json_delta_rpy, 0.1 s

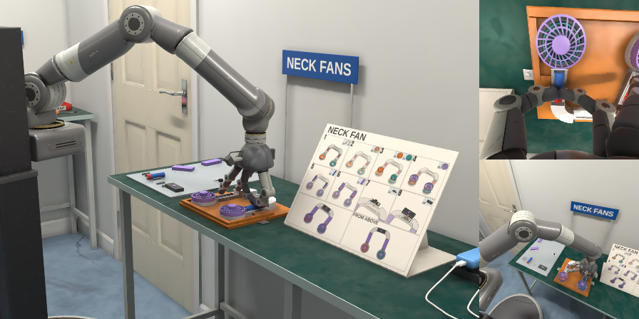R 329 -608 837, 0 0 -100, 27 96 0, 0, tips 0 -13 158, 30 124 157, 0 8 160, -30 124 157. Camera -985 -1645 1378, 75 62 -24, 64 -77 1

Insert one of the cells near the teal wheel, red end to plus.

{"arm": {"position": {"x": -1.4, "y": 0.1, "z": -1.8}}}
